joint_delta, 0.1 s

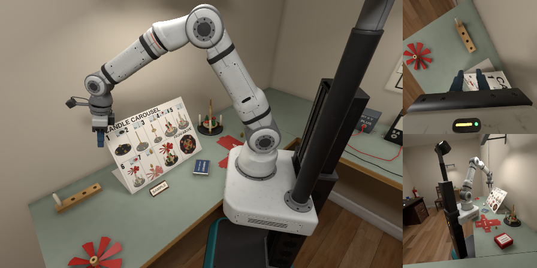R joints -8 25 97 8 45 -26, 641 104 254, 21 13 -97, 49 -87 -1, 30. Torso joints 519. Base. Camera 156 649 725, 15 -80 -58, -98 -18 -1

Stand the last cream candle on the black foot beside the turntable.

R474587418523479460500 B500500500
